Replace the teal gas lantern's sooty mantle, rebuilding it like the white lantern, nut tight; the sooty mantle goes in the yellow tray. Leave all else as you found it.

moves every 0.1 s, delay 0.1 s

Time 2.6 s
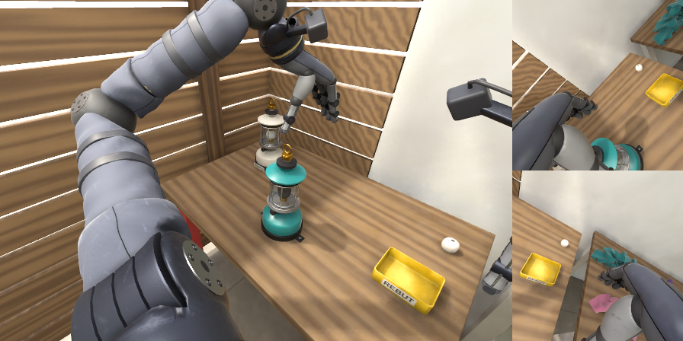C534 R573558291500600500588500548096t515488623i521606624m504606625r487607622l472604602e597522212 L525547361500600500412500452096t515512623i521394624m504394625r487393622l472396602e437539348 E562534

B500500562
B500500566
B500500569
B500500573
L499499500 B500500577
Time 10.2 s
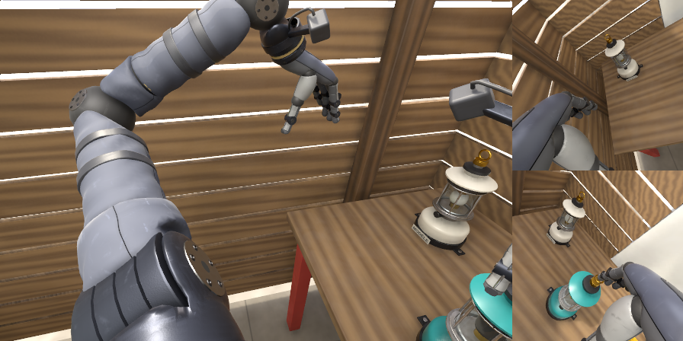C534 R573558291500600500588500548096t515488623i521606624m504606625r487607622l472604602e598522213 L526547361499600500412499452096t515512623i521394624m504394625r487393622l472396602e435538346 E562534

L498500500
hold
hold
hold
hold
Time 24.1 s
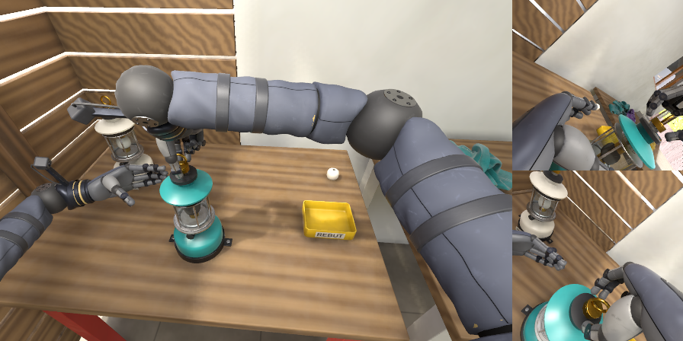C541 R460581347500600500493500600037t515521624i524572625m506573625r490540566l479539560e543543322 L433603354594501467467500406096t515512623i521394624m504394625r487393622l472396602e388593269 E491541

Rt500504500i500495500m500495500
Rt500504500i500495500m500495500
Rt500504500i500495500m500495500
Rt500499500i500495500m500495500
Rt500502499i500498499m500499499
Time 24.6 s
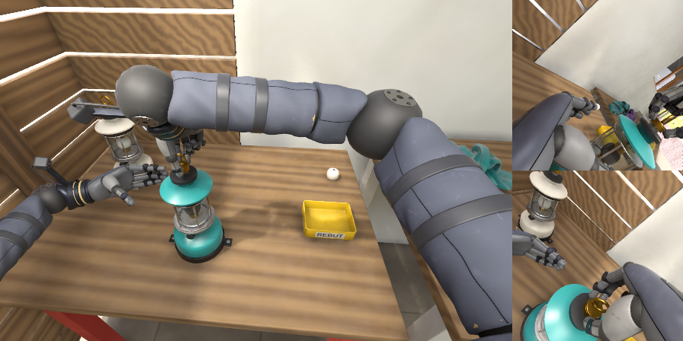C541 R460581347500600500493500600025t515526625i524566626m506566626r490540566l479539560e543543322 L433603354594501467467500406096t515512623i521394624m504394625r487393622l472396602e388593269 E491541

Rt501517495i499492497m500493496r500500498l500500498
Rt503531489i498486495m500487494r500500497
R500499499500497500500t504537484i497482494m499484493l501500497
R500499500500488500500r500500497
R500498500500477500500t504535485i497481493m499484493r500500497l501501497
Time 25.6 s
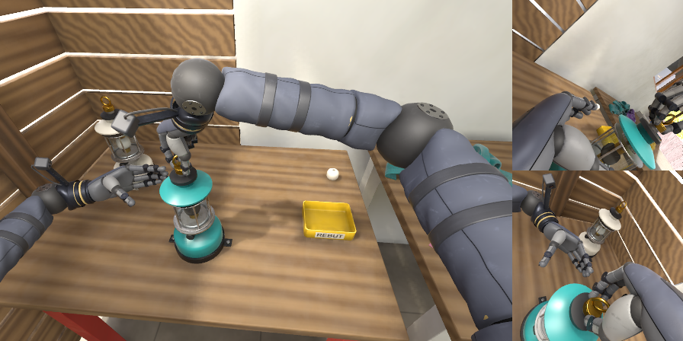C541 R460581347500600500428500570020t515528624i524564625m506563624r491540559l479540553e556548324 L433603354594501467467500406096t515512623i521394624m504394625r487393622l472396602e388593269 E491541

R500498499500474500500
R500498499500487500500i497482493
Rt503527490i497486495m499489495r500501499l500501499
R500498499500499500500t502525491i497487496m499490496
Rr500501499l500501499
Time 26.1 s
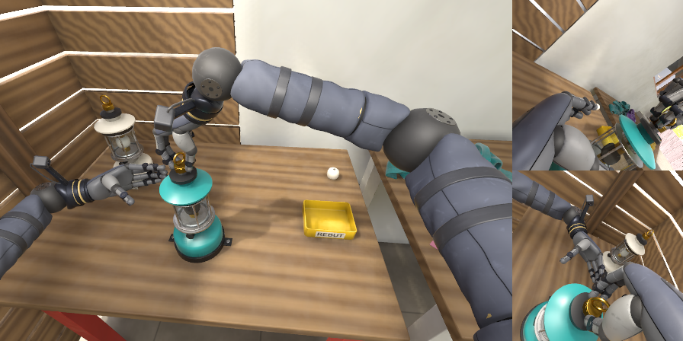C541 R460580347500600500410500544020t515528624i524564625m506563625r490541557l478541552e559550324 L433602354594501467467500406096t515512623i521394624m504394625r487393622l472396602e387593269 E491541

Rr500501499
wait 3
R500498499
R500497499
hold
hold
R499496499500500498500t502517495i499491497m500493497
R498496499499501496500t500504499i500498499m500498499
R497495499498501495500t500499500i500501500m500501500
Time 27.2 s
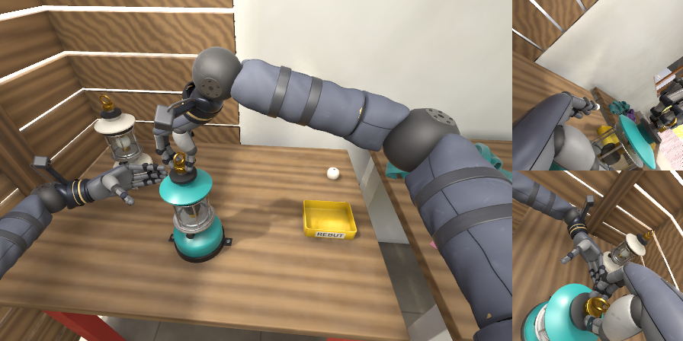C541 R460580346501600500410501544021t515528624i524565625m506564625r490542556l478542551e559550324 L433602354594501467467500406096t515512623i521394624m504394625r487393622l472396602e387593269 E491541

R498495499497500495500t500499500i500503500m500502500
R498496499495500491500t500498499i500504500m500503500
R498498501493500486500t500496499i500505500m500505499r500500501l500500501
R498498501492500483500t500493500i500508500m500510499r500500503l501498503
R498498501492500484500m501508500r500499503l501497504
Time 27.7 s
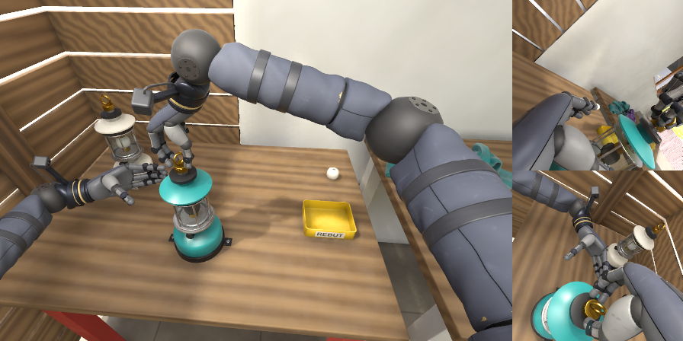C541 R459578346516598492412517544030t515524624i524569625m506568625r490542556l478542551e549545323 L433602354594501467467500406096t515512623i521394624m504394625r487393622l472396602e387593269 E491541

R499498500495500490500r500498506l500499504
Rr500500504l500499503
Rr500500503
Rm500499500r500500502l500500502
Rr500500502
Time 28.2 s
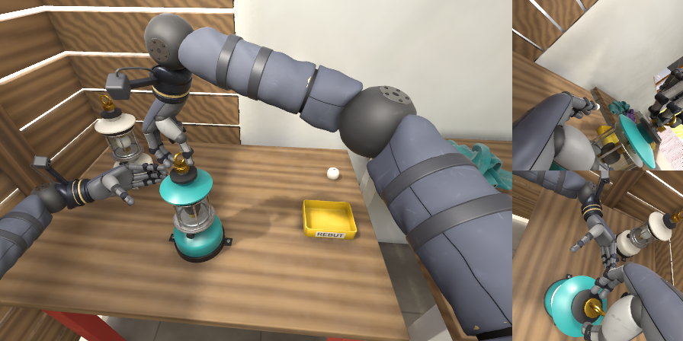C541 R460577346530594485416534542042t515518624i524575625m506576625r490541562l478539557e540542322 L433602354594501467467500406096t515512623i521394624m504394625r487393622l472396602e387593269 E491541

Rr500500502l501500502
Rr500500502
hold
R501500500r500499501l500500501
R501501500
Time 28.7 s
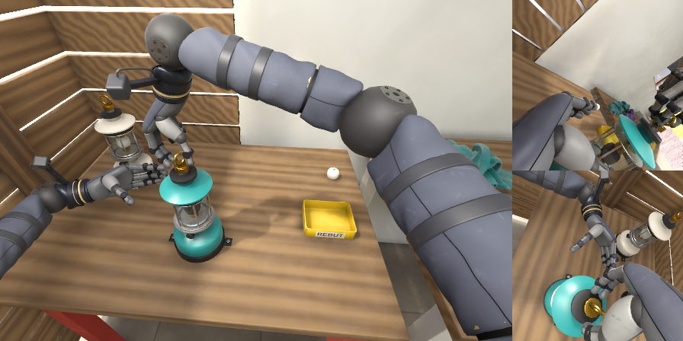C541 R460577346530594485416534542042t515518624i524575625m506575625r490541565l479539559e540542322 L433602354594501467467500406096t515512623i521394624m504394625r487393622l472396602e388593269 E491541

R500501500
hold
hold
hold
R496500507
R492501514
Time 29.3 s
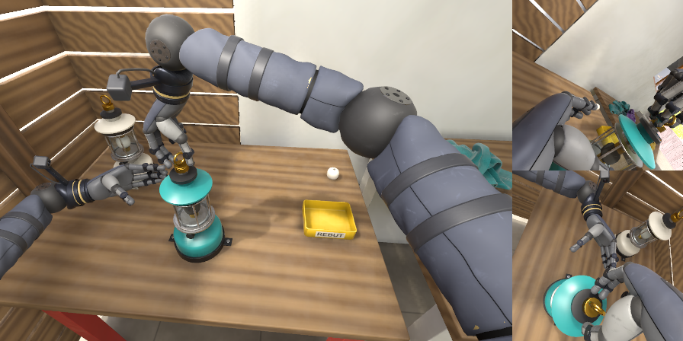C541 R460578346530594485416534542042t515518624i524575625m506575625r490540566l479539560e540542322 L433602354594501467467500406096t515512623i521394624m504394625r487393622l472396602e388593269 E491541

R490501516
R490501514e483492496
R487500509e482488494
R485499504e480491494
R484500496t500505500
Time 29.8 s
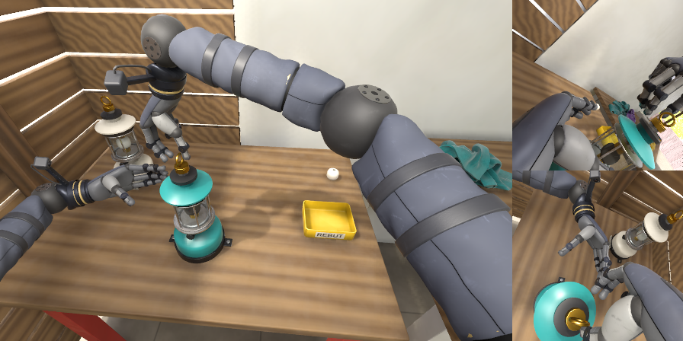C541 R455579353530594485416534542046t515514624i524575625m506575625r490540566l479539560e532540320 L433603354594501467467500406096t515512623i521394624m504394625r487393622l472396602e388593269 E491541

R486499489t501506500
R492499484t503507500
R500499481t505505500
R509499484t505501500e515495505
R514500489t507499500e519495505
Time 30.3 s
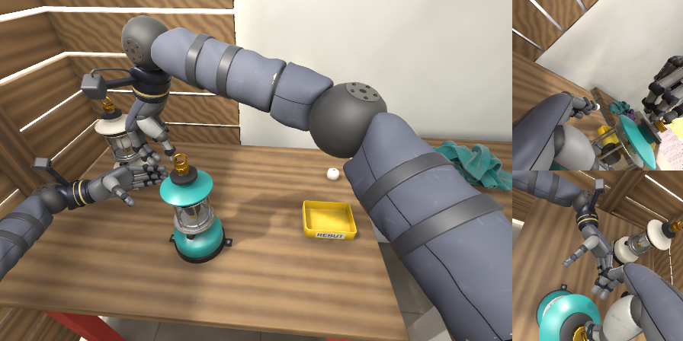C541 R450579348530594485416534542038t511522624i524575625m506575625r490540566l479539560e530539318 L433603354594500467467500406096t515512623i521394624m504394625r487393622l472396602e388593269 E491541

R516500497t505496501e519496504
R517500504t502494501
R513500511t500492501
R509501516t497492501 L502500500
R500501516t495493501
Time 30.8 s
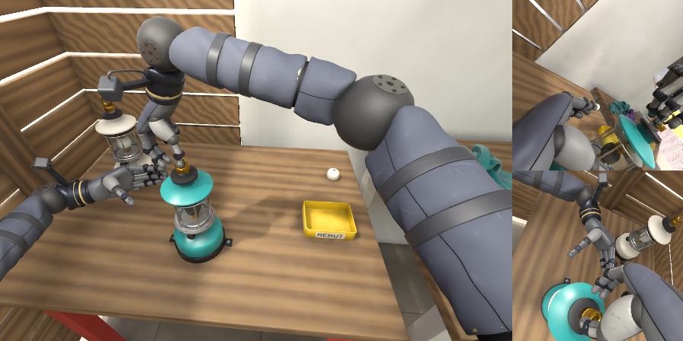C541 R456578348530594485416534542038t521522624i524575625m506575625r490540566l479539560e537538320 L433603354594501467467500406096t515512623i521394624m504394625r487393622l472396602e388593269 E491541

R493500515t493496500e483497496
R486500509t493500500e479497494 L499500501
R483500502t494504499e480499494
R485500493t496507499e487499496 L499500500
R489499487t500509499
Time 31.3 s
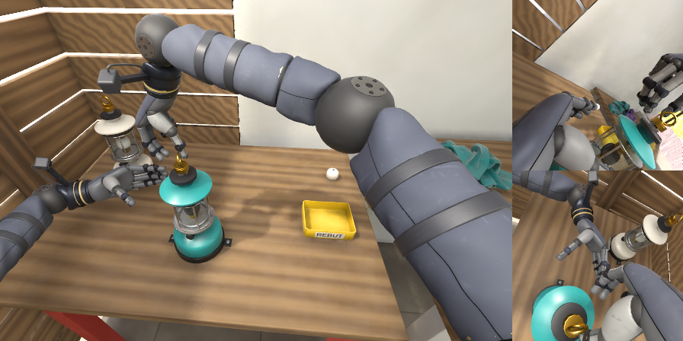C541 R452578353530594485416534542050t513510625i524575625m506575625r490540566l479539560e529537318 L433603354594501467467500406096t515512623i521394624m504394625r487393622l472396602e388593269 E491541

R495499483t503509500
R502500482t507508500
R510500485t508503501
R516499491t508499501
R518499500t506495501
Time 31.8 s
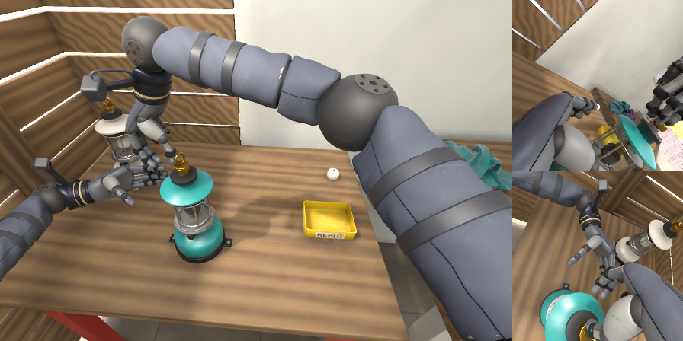C541 R452578347530594485415534541035t513525623i524575625m506575625r490540566l479539560e533537319 L433603354594500467467500406096t515512623i521394624m504394625r487393622l472396602e388593269 E491541

R516500508t503493501
R511501514t500491501
R505500516t496491501
R498500515t493493501 L501500501
R491500513t492498500
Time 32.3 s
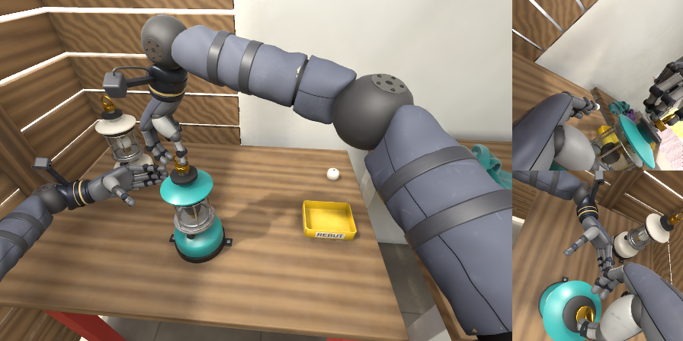C541 R457578350530594485416534542043t522517625i524575625m506575625r490540566l479539560e536537320 L433603354594501467467500406096t515512623i521394624m504394625r487393622l472396602e388593269 E491541

R485500506t492502499 L500500500
R482500498t494506499 L498501500
R485500490t498508499
R491500485t502509500e498495499
R499500483t505509500
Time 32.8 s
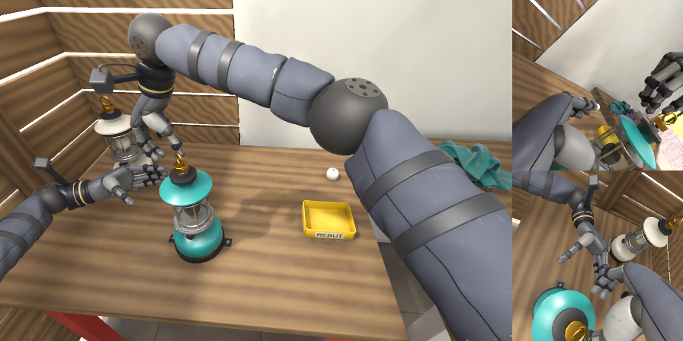C541 R451578352530594485416534542048t508512624i524575625m506575625r490540566l479539560e528538318 L433603354594501467467500406096t515512623i521394624m504394625r487393622l472396602e388593269 E491541

R506500483t508505500
R513500487t508501501
R517500494t508497501 L501499499
R518500504t504494501
R514500511t501492501
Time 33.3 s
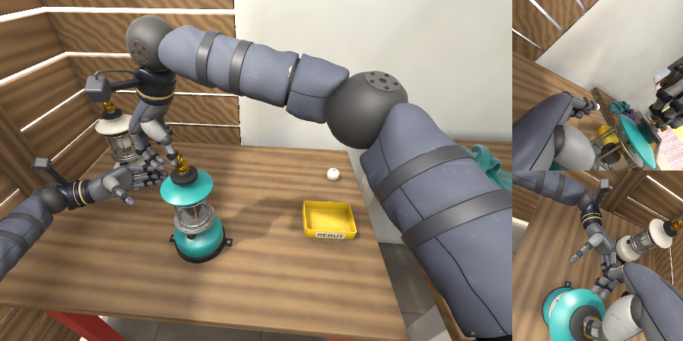C541 R454578346530594485416534542034t517526624i524575625m506575625r490540566l479539560e535536320 L433603354594501467467500406096t515512623i521394624m504394625r487393622l472396602e388593269 E491541

R508500516t498492501 L501500501
R502500517t496492501
R494500515t493495500 L501500500
R488500510t493500500
R484500502t493504499 L499500500
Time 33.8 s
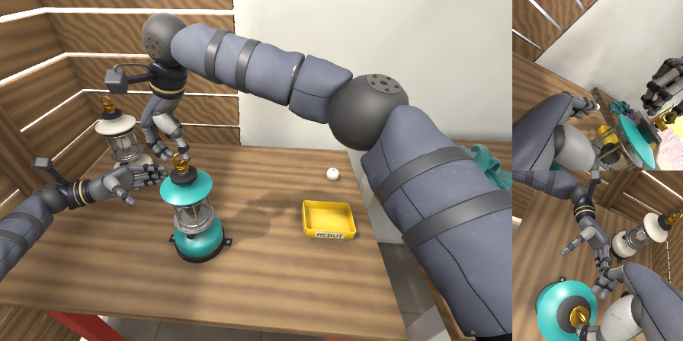C541 R456578353530594485416534542048t519512625i524575625m506575625r490540566l479539560e533537320 L433603354594501467467500406096t515512623i521394624m504394625r487393622l472396602e388593270 E491541

R483500495t496507499
R488500488t499509499 L499500500
R494499483t503509500
R502499482t506508500e511495503
R509500484t508502501
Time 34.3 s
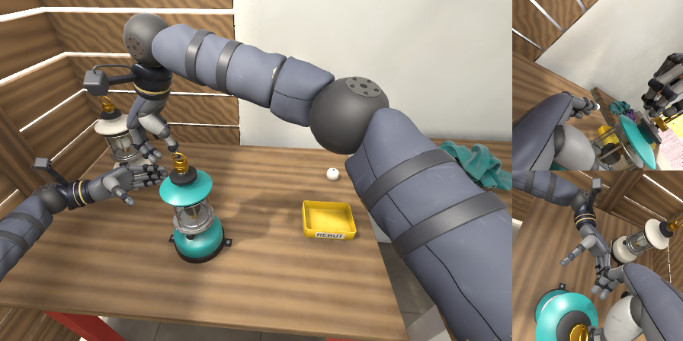C541 R450578350530594485416534542041t508520623i524575625m506575625r490540566l479539560e529537318 L433603354594501467467500406096t515512623i521394624m504394625r487393622l472396602e388593269 E491541

R515500491t508499501
R518500498t506495501
R516500507t503493501
R513500512t500492501
R507500514t497492501 L501500500
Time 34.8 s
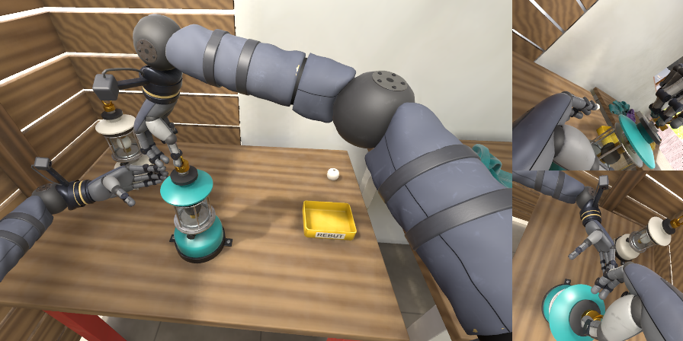C541 R456578347530594485416534542036t520524624i524575625m506575625r490540566l479539560e537536320 L433603354594501467467500406096t515512623i521394624m504394625r487393622l472396602e388593269 E491541

R502500511t494493500
R499501502t495497500
R499500491t497501500 L499500500
R502499487
R506499488501501500500t500502500
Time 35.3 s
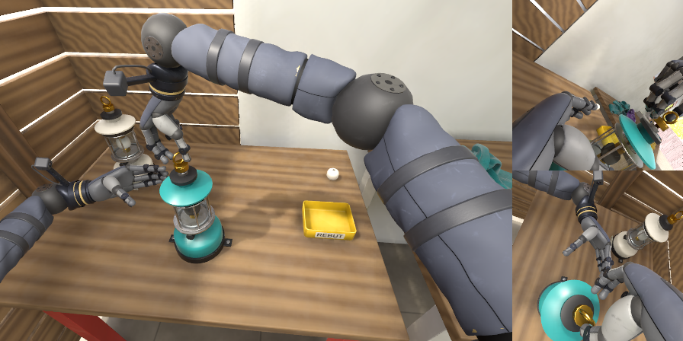C541 R457578349530594485416534542044t515516625i524575625m506575625r490540566l479539560e537537320 L433603354594501467467500406096t515512623i521394624m504394625r487393622l472396602e388593269 E491541

R508501493502506504500
R506502497504512508500
R504502500506514510500
R503502500507515510500
R503502500507515509500
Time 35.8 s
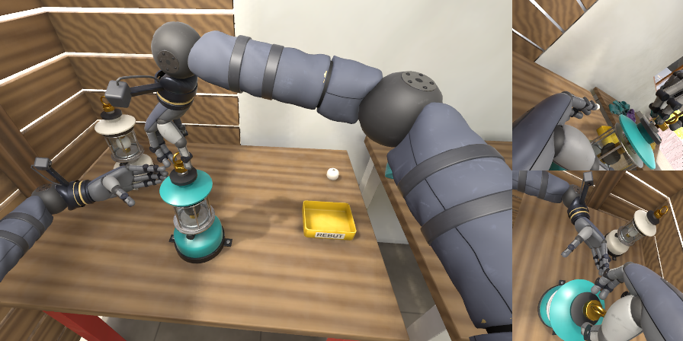C541 R459578346519597487420523555043t515518625i524575625m506575625r490540566l479539560e547537322 L433603354594501467467500406096t515512623i521394624m504394625r487393622l472396602e388593269 E491541

R503502500507515509500
R504502499508514508500
R504502498508513507500
R502501498505509505500
hold
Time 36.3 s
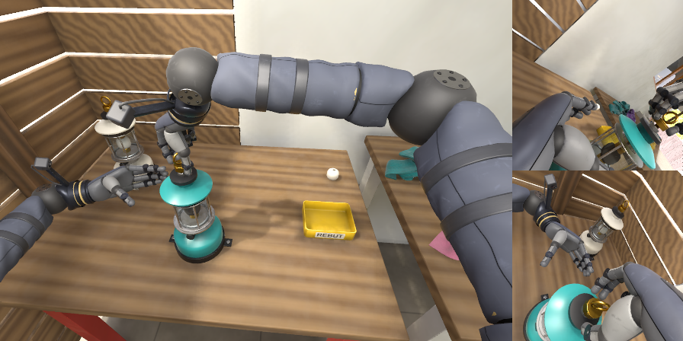C541 R460580346502600498435502576042t515518625i524575625m506575625r490540566l479539560e556536322 L433603354594501467467500406096t515512623i521394624m504394625r487393622l472396602e388593269 E491541

R500500500
hold
hold
Rt500505500i500496500m500496500
Ri500495500
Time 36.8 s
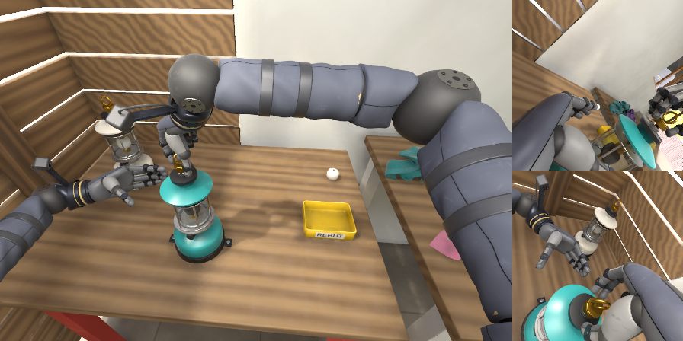C541 R460580346500600500438500578042t515518625i524575625m506575625r490540566l479539560e557536322 L433603354594501467467500406096t515512623i521394624m504394625r487393622l472396602e388593269 E491541

Rt500505500i500495500m500496500
Rt500505500i500495500m500496500
Rt500505500i500495500m500496500
Rt500505500i500495500m500496500
Rt500505500i500495500m500496500
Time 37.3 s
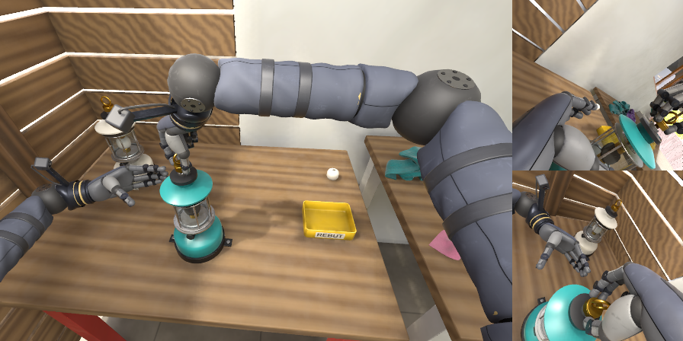C541 R460580346500600500438500578026t515526625i524567625m506568625r490540566l479539560e557536322 L433603354594501467467500406096t515512623i521394624m504394625r487393622l472396602e388593269 E491541

Rt500500499i499500500m500498500
Rt500508498i499497499m500497499r500500499l500500499
Rt501517495i499493497m500494497r500500497l500500497
R500500500501498500500t502522493i499489497m499491496l501500497
R500500500501491500500r500500497
R501499500500483500500m500491497r500500497l501501498
